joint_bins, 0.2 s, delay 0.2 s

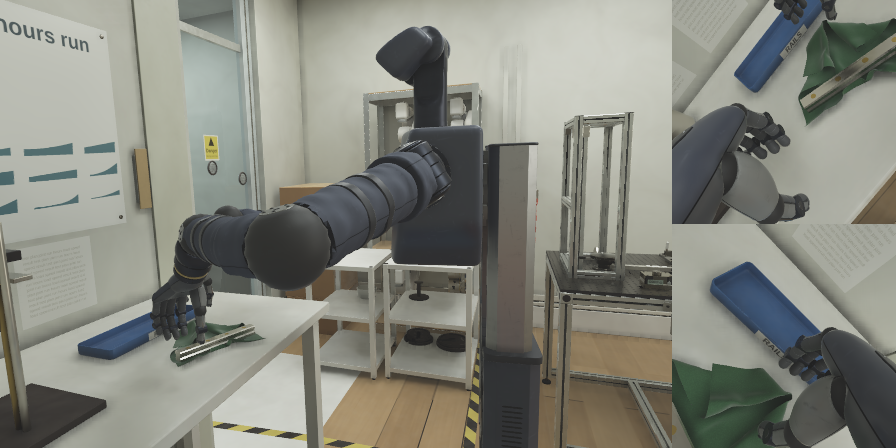R joints 60 2 -63 74 25 -82 56, 621 63 91, -4 1 -100, 100 7 -4, 60, tips 15 9 125, 21 84 125, 4 84 125, -12 85 122, -27 87 109. L joints 58 71 -69 117 65 -55 22, 490 277 105, -6 3 -100, -90 43 6, 54, tips 15 -12 125, 21 -81 125, 4 -81 125, -13 -82 122, -28 -84 109. Torso joints 787. Base. Camera 1 976 421, 26 -95 -14, -97 -26 -4

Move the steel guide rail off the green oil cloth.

134 119 109 130 129 110 169 160 128 128 128 128 128 128 128 128 128 128 128 128 128 128 128 128 128 128 128 128 128 128 143 128 128 128 128 128 128 128 128 128 128 128 128 128 128 128 128 128 128 128
